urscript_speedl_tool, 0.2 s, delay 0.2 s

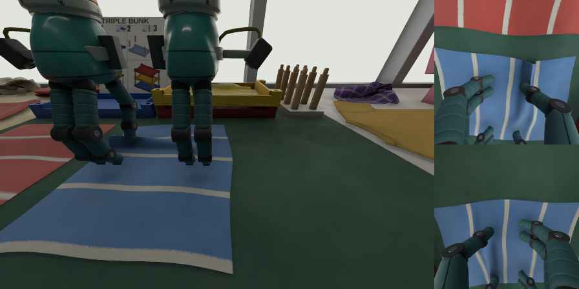R -26 116 187, 0 100 -3, 0 -3 -100, 42, tips 0 -30 145, 12 29 147, -12 29 147. L -150 116 189, 0 100 -2, 0 2 100, 42, tips 0 30 146, 12 -29 147, -12 -29 147. Base. Head 0 32. Camera 144, 0 53 85, 100 0 0

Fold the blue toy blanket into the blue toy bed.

speedl(in_tool([0.007, -0.002, 0.020, 0.00, -0.01, 0.13]), a=5) # right
rq_move(170) # right
set_thumb([0.000, 0.000, 0.000]) # right
set_index([0.000, 0.000, 0.000]) # right
set_middle([0.000, 0.000, 0.000]) # right
speedl(in_tool([-0.008, 0.009, 0.022, 0.00, 0.00, 0.08]), a=5) # left
rq_move(169) # left
set_thumb([0.000, 0.000, 0.000]) # left
set_index([0.000, 0.000, 0.000]) # left
set_middle([0.000, 0.000, 0.000]) # left
set_base([0.000, 0.000, 0.00])
set_head([0.00, 0.00])
